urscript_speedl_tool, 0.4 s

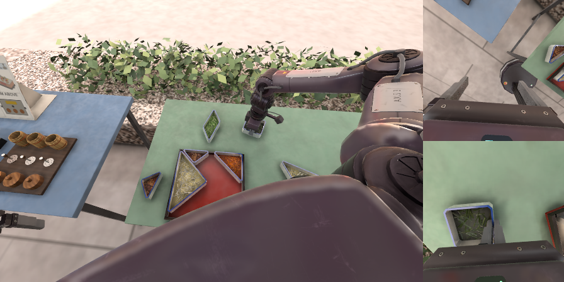R 192 646 455, 0 100 0, -43 0 -90, 3. L -472 444 15, 0 100 0, 91 0 42, 110. Base. Head -25 58. Camera 678, 0 85 53, 100 0 0

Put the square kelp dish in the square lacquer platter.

speedl(in_tool([0.000, 0.001, -0.047, 0.00, 0.00, -0.01]), a=5) # right
rq_move(255) # right
speedl(in_tool([0.000, 0.000, 0.000, 0.00, 0.00, 0.00]), a=5) # left
rq_move(0) # left
set_base([0.000, 0.000, 0.000])
set_head([0.00, 0.00])
